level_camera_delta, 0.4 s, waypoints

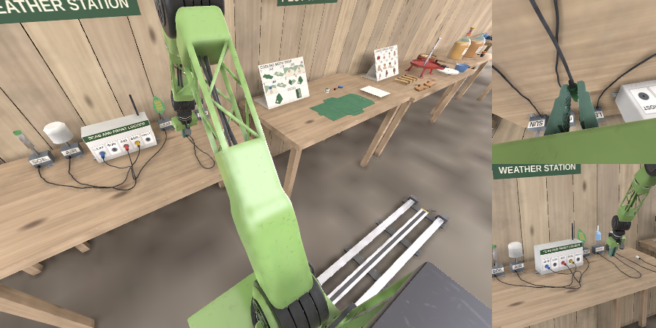R -317 599 866, -20 94 27, -79 0 -61, 14. Base. Camera 670, 0 68 73, 100 0 0

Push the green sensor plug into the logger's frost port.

R347500452500509501486 B500500500
